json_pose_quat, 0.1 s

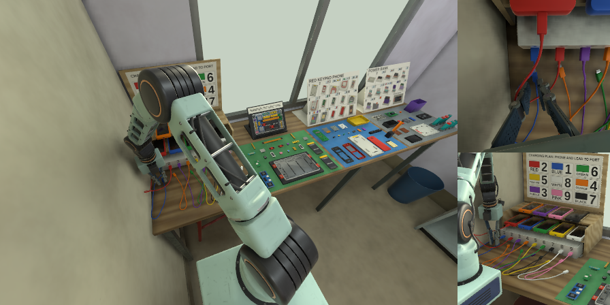R 520 278 32, 7 1 -100, 26 -97 1, 17. Base. Camera -5 110 707, 64 -22 -74, -32 -95 0
{"arm": {"position": [0.520, 0.278, 0.032], "rotation": [0.002, -0.991, -0.131, -0.037], "gripper": 0.017}, "base": [0.000, 0.000, 0.000]}

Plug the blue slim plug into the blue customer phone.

{"arm": {"rotation": [0.002, -0.991, -0.130, -0.037]}}
